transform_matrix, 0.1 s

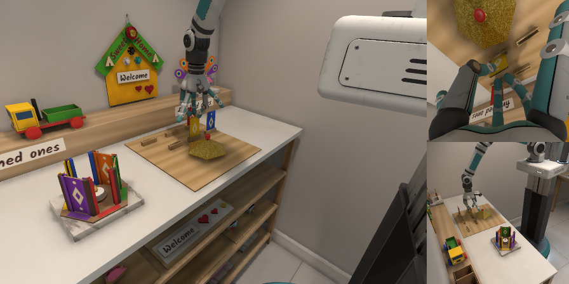R 604 -210 120, 0 0 -100, 98 -19 0, 22, tips 0 -19 147, 112 -36 130, 11 16 147, -11 15 147, -113 -37 129. Base. Camera 138 480 435, 43 -78 -46, -86 -51 6
matrix: 0.191 0.982 -0.002 0.604 0.982 -0.191 0.001 -0.210 0.001 -0.003 -1.000 0.120; gripper: 0.022; thumb: 0.000 -0.019 0.147; index: 0.112 -0.036 0.130; middle: 0.011 0.016 0.147; ring: -0.011 0.015 0.147; little: -0.113 -0.037 0.129
base: 0.000 0.000 0.000

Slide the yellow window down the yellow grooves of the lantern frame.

matrix: 0.198 0.980 -0.002 0.607 0.980 -0.198 0.001 -0.210 0.000 -0.002 -1.000 0.105; gripper: 0.013; thumb: 0.000 -0.013 0.146; index: 0.113 -0.037 0.129; middle: 0.008 0.011 0.146; ring: -0.008 0.010 0.147
